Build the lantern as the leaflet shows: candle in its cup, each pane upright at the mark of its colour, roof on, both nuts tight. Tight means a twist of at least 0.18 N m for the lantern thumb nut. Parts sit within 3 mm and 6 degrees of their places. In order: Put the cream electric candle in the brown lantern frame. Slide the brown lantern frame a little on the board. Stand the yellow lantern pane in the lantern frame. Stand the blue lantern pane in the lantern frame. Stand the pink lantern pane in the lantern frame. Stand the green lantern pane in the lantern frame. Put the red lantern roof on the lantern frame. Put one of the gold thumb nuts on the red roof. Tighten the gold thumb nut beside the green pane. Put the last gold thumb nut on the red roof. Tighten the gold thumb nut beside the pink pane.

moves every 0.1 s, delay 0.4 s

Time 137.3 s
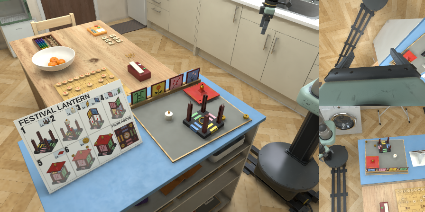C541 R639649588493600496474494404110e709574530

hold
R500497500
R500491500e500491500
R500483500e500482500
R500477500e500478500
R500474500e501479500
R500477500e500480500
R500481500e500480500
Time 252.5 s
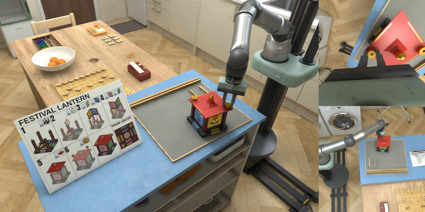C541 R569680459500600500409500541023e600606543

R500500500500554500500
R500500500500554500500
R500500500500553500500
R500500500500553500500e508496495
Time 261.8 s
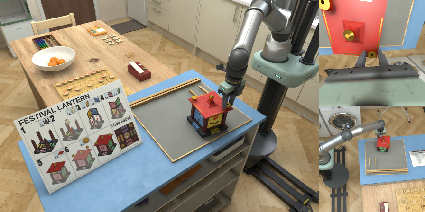C541 R569681459499600500574500567034e610599537

R500501500500446499500
R501500500500445500500
R500500500500445500500
R500500500500445500500e490509505
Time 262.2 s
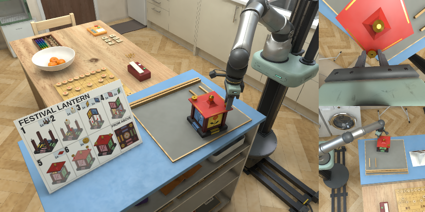C541 R569680459499600500498500600034e606601540

R500500500500446500500
R500500500500446500500
R500500500500445500500e492510504
R500501500500445500500
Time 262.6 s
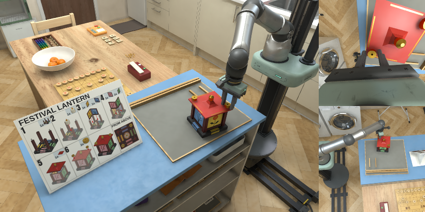C541 R570680459500600500424500565034e602604542

R500500500500446501500
R501500500500446501500e493508504
R500500500500445500500
R499501500500445500500
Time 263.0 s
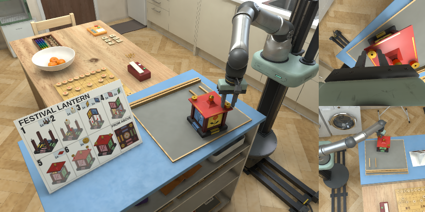C541 R569680459501600500401501486034e598608544

R500500500500445500500
R500500501500445500500e494510503
R500500500500446500500
R500500500500446500500
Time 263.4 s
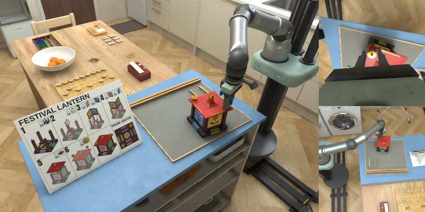C541 R569681459500600500444500417034e595612545

R501500500500449500466e495508502
R500500500500469500500
R499500500500490500500
hold
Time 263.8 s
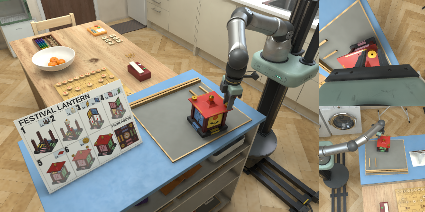C541 R570680459500600500525500403034e593615546

R500500500500504500500
R500500500500523500500
R500500500500544500500
R500500500500553500500e504493499
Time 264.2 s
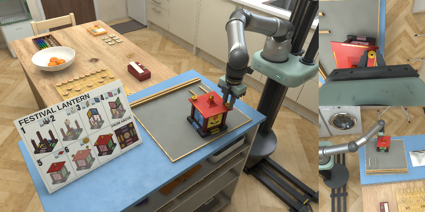C541 R570680459500600501560500420023e592618547

R500500500500555500500
R500500500500555500500
R500500500500555500500e504493498
R500500500500555500500
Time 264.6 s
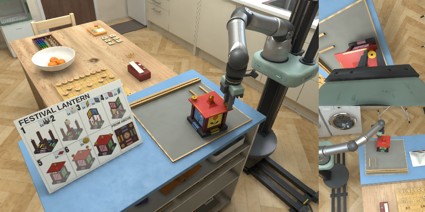C541 R570680459500600500518500402023e593616546

R500500500500554500500
R500500500500555500500
R500500500500555500500e506493497
R500500500500555500500
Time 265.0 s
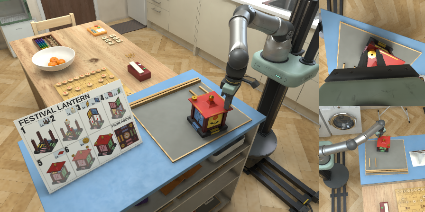C541 R570680459500600500438500422023e595612546

R500500501500554500500
R500500501500554499500
R500500500500555499500e506494496
R500500500500555500500
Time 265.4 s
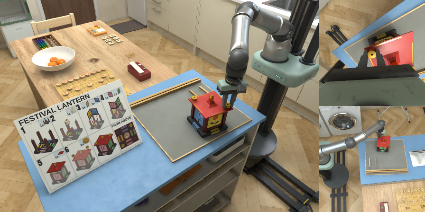C541 R569680459500600500400500494023e598608544

R501500500500555499500
R501500500500555499500
R500500500500554500500e507495496
R500500500500554500500
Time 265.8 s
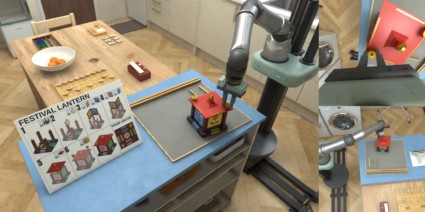C541 R569681459500600500429500571023e601605542

R500500500500555500500
R501500500500555500500
R501500500500555500500
R500500500500555500500e508496494
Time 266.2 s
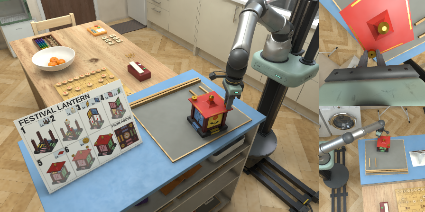C541 R569681459500600500506500600023e605602540

R500500500500554500500
R500500500500554500500
R500500499500551500500
R500500499500531500500
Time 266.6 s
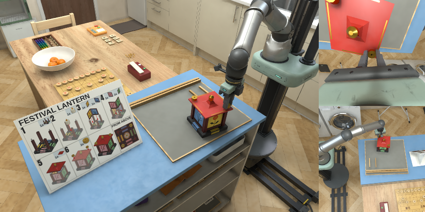C541 R569681459499600500579500561023e610599537

R500500499500510500500
hold
hold
R500500500500500500511
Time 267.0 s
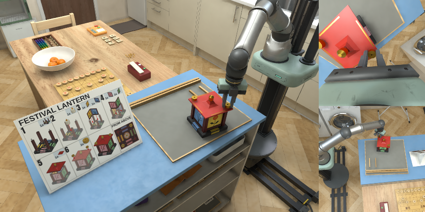C541 R569681459500600500599500489023e614597534

hold
hold
hold
R499500500500487500500
R500500500500464500500e490504507
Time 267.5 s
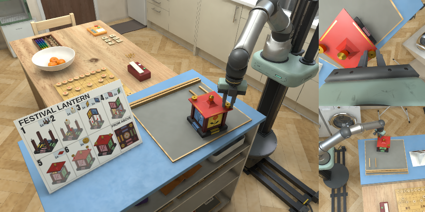C541 R570681459500600500599500485031e615597534

R500500500500450500500
R500500500500446500500
R500500499500445500500
R500501500500445500500
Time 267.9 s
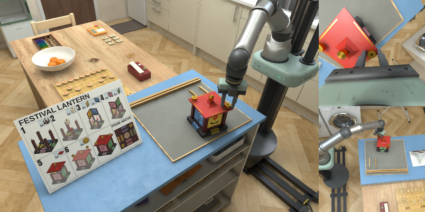C541 R569681459500600500600500493034e614597534

R500500501500446500500e488506508
R500500500500445500500
R499500500500445500500
R500500500500446500500
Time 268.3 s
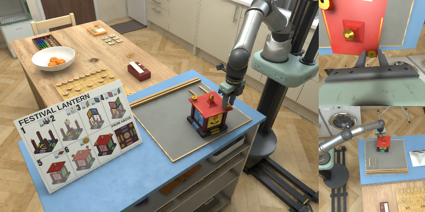C541 R570681459499600500574500568034e610599537

R501500500500446500500
R500501500500445500500e489509505
R500501500500445500500
R500500500500446500500
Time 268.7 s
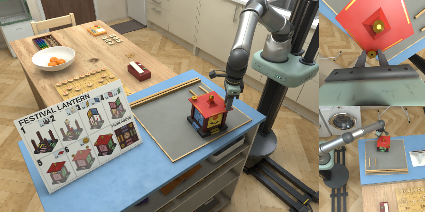C541 R569681459500600500498500600034e605602540

R501500500500445500500e491509504
R500500500500445500500
R499500501500446500500
R500500499500446500500e493509503
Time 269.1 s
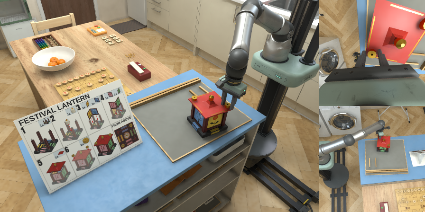C541 R569681459500600499424500565034e601605543

R500500500500445501500
R500500500500445501500
R501500500500445500500e494510503
R500501500500445500500
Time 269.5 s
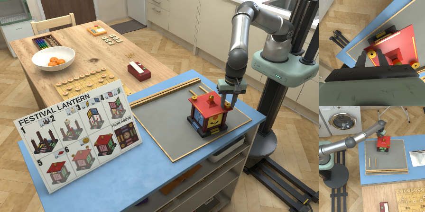C541 R569681459501600500401501487034e598608544

R499500500500445500500
R501499500500445500500e494509502
R500500500500446500500
R500501500500446500500
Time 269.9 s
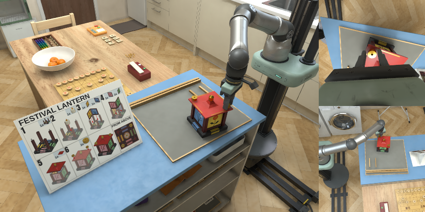C541 R570681459500600500445500417034e595612546

R500500500500458500466
R500500500500480500500
Re498504502
hold
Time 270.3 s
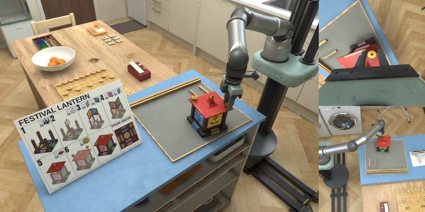C541 R569681459500600501525500403034e592616546

R500500500500513500500
R500501500500536500500
R500501500500551500500
R500501500500555500500e504493499
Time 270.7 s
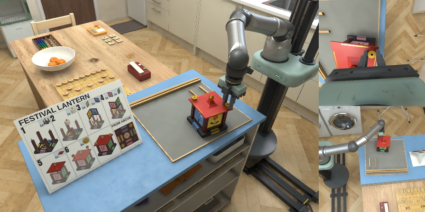C541 R570681459500600501560500420023e592618547

R500501500500556500500
R500501500500556500500
R500501500500555500500e505492498
R500501500500555500500
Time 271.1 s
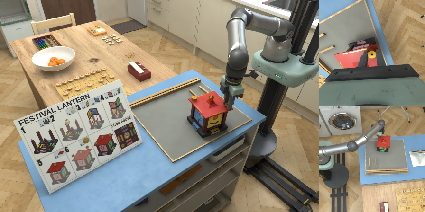C541 R570681459500600500518500402023e593615546

R500501500500556500500
R500501501501556500500e506493497
R500501501501556500500
R500501501500556500500
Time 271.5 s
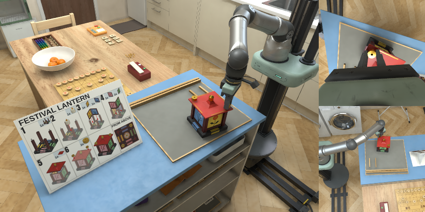C541 R570681459500600500437500422023e595612545

R500501501500555499500e507492496
R500501501500555499500
R500501500500556499500e507494496
R500501500501556499500
